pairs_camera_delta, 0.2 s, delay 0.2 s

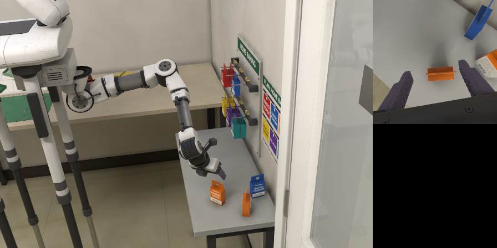R 110 200 1596, 42 50 76, 83 12 -54, 74. Base. Camera 1093, -7 -87 -48

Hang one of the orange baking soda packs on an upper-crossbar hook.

position x=-5 y=+24 z=-15 rotation rx=+4.3 ry=+3.2 rz=+6.4
